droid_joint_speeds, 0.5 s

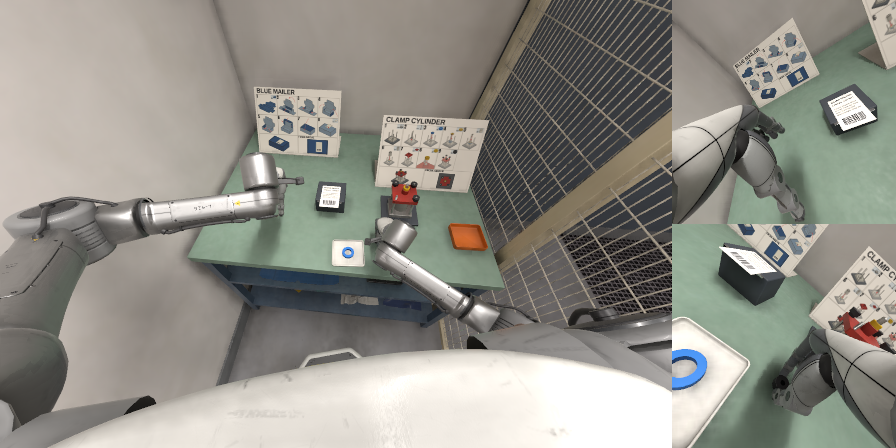R joints 6 29 -38 105 -3 -68 56, 544 -242 20, 0 0 -100, 99 -15 0, 9, tips 16 34 133, 17 70 135, 7 49 68, -11 47 60. L joints 59 41 -77 111 29 -79 88, 643 82 209, 0 0 -100, -100 0 0, 104, tips 9 10 133, 25 -112 135, 6 -113 135, -11 -113 131. Torso joints 868. Base. Camera 127 -12 756, 57 -9 -82, -16 -99 0

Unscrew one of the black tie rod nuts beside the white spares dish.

[0.00, 0.00, 0.00, 0.00, 0.00, 0.00, 0.00, 0.85, -0.003, -0.037, 0.008, -0.004, 0.039, 0.010, 0.000, 0.000, 0.000, 0.000, 0.000, 0.000, 0.00, 0.00, 0.00, 0.00, 0.00, 0.00, 0.00, 0.00, 0.000, 0.000, 0.000, 0.000, 0.000, 0.000, 0.000, 0.000, 0.000, 0.000, 0.000, 0.000, 0.000, 0.000, 0.000, 0.000]
